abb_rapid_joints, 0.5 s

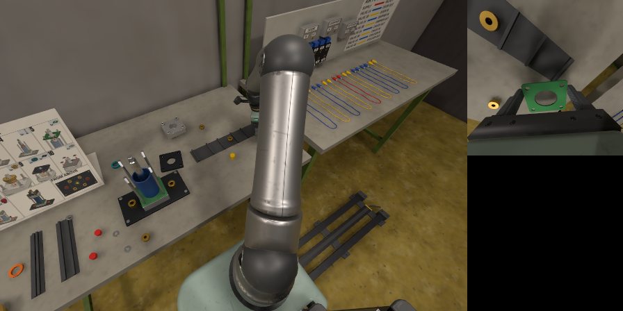R joints 39 41 8 93 -23 46 -59, 496 -345 47, -7 -18 -98, 68 -73 9, 89. Torso joints 534. Base. Camera -3 110 679, 53 -33 -78, -53 -85 0
MoveAbsJ [38.6,40.7,8.1,93.4,-22.7,46.1,-59.4], vmax, fine, tool0;
g_MoveTo 89.1;
Set_torso [533.5];
Set_base [0.0,0.0,0.0];

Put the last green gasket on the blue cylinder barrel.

MoveAbsJ [39.9,39.4,9.9,93.1,-23.4,48.2,-59.3], vmax, fine, tool0;
g_MoveTo 79.2;
Set_base [-0.1,0.2,0.0];
